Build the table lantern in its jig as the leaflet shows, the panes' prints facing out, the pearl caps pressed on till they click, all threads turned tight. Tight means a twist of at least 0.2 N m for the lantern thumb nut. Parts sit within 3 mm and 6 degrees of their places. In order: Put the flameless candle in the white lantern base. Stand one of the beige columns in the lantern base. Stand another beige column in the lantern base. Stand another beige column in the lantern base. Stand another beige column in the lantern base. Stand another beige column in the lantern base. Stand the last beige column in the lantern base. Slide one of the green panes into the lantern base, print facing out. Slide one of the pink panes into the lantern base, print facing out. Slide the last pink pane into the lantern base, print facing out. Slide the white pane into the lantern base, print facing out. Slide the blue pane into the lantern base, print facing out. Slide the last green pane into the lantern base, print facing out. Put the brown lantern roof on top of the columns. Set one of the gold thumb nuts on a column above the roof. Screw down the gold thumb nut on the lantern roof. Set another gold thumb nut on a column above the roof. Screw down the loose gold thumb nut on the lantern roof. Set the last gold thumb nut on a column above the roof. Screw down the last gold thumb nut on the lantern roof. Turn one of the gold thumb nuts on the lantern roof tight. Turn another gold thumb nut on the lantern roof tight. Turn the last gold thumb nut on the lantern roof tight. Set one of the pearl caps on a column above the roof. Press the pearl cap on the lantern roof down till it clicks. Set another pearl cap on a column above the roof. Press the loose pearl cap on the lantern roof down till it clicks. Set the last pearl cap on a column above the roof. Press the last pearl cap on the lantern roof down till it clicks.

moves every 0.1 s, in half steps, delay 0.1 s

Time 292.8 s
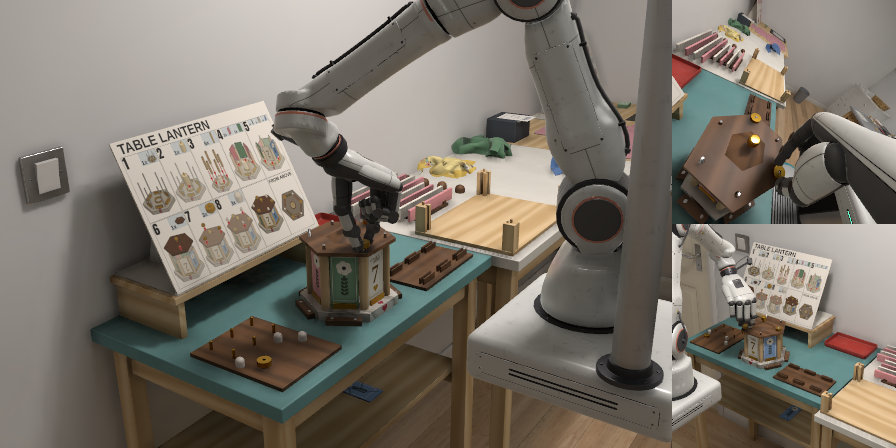C521 R510636597501600500584499554007t514546677i528584678m510563599r486558589l469558579e571520550

Rt510512497
Rt504499499i498501499
Rt502496499i500504499
Rt500496499
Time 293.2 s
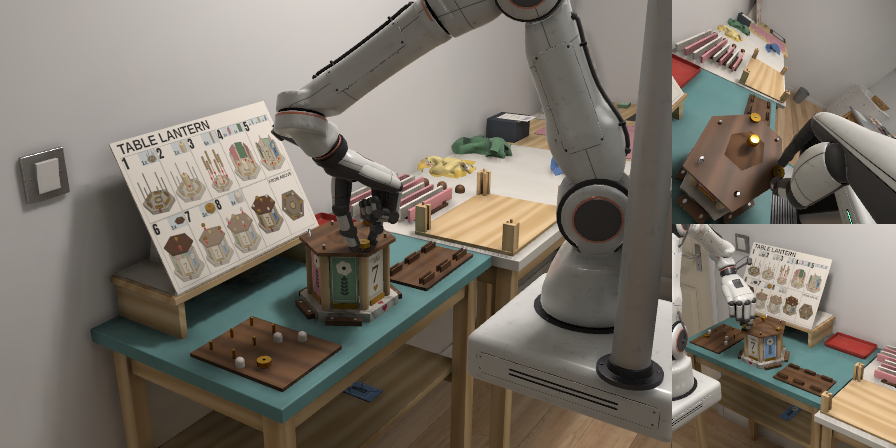C521 R510636596501600500584499554011t521543677i522587678m510563599r486558589l469558579e571520550

Rt494498500i506501500
Rt487503500i512497500
Rt484507500i515493500
Rt488509500i511492500
